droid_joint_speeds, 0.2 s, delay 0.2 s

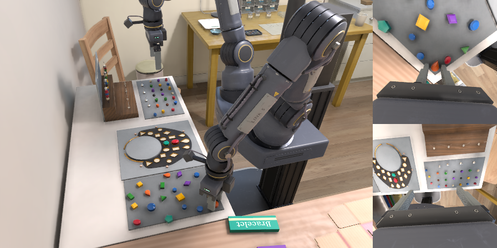R joints -12 12 6 98 -21 77 24, 408 -178 1034, 0 0 -100, 0 -100 0, 110. L joints 22 19 -3 121 -31 35 -48, 341 354 823, 0 0 -100, -73 -68 0, 31. Torso joints 463. Camera 555 830 1497, -21 -77 -61, -97 26 0

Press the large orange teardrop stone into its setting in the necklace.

[0.00, 0.00, 0.00, 0.00, 0.00, 0.00, 0.00, 0.00, 0.00, 0.01, 0.01, -0.02, 0.01, 0.02, -0.01, 1.00, 0.000]
